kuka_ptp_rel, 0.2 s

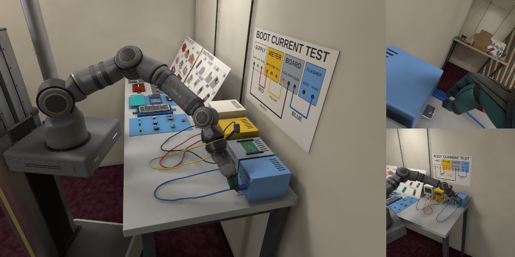R joints 148 -65 123 81 28 28 71, 637 -120 49, 34 7 -94, 22 -98 0, 0, tips 11 31 104, 13 51 106, 5 37 59. Torso joints 518. Base. Camera 567 -667 541, -9 87 -49, 99 11 2

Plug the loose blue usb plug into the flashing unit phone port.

PTP_REL {A1 -0.18, A2 -0.75, A3 -0.57, A4 -0.85, A5 -0.04, A6 0.89, A7 1.09}
GRIP(0.0)
SET_thumb({thumb_x 0.1, thumb_y -1.0, thumb_z -0.1})
